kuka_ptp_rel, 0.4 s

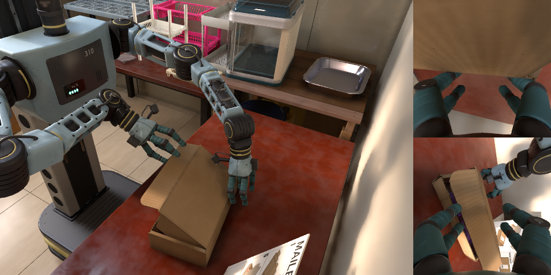R joints 84 35 -99 135 24 -82 111, 449 -13 796, 77 25 -59, 63 -16 76, 64, tips 19 -40 131, 19 40 131, -19 40 132, -19 -40 131. L joints 84 6 -106 41 98 -60 -47, 650 60 664, 21 -14 -97, -12 98 -17, 59, tips 19 38 132, 19 -38 131, -19 -38 131, -19 38 131. Torso joints 500. Base. Camera 845 -535 1352, -38 69 -61, 87 50 2

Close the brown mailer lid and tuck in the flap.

R: PTP_REL {A1 -2.72, A2 -1.03, A3 -2.29, A4 -3.31, A5 -4.57, A6 1.75, A7 0.66}
R: GRIP(63.6)
L: PTP_REL {A1 -0.03, A2 -0.04, A3 0.01, A4 -0.10, A5 0.02, A6 -0.01, A7 -0.07}
L: GRIP(60.4)
